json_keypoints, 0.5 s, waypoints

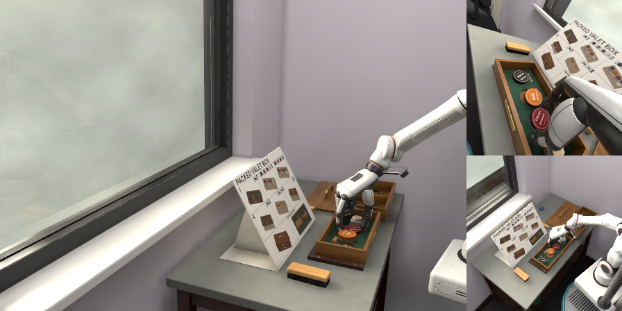R 462 114 41, -3 3 -100, 64 77 0, 39, tips 21 24 177, 21 107 178, 9 62 94, -14 59 85, -30 57 77. Base. Camera -90 1534 703, 58 -77 -27, -80 -60 1
{"arm": {"points": [465.7, 110.5, 160.9, 443.0, 91.5, 40.9, 480.8, 136.8, 41.1], "thumb": [21.0, 24.3, 176.9], "index": [21.1, 106.8, 178.4], "middle": [9.1, 62.4, 94.2], "ring": [-13.8, 58.8, 84.6], "little": [-30.2, 57.5, 76.7]}, "base": [0.0, 0.0, 0.000]}

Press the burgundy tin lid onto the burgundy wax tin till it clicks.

{"arm": {"points": [465.3, 110.9, 170.7, 442.7, 92.0, 50.7, 480.4, 137.2, 51.0], "thumb": [21.0, 24.4, 176.9], "index": [21.1, 108.0, 178.4], "middle": [9.1, 61.7, 103.8], "ring": [-13.7, 55.8, 90.7], "little": [-29.4, 54.7, 82.1]}}
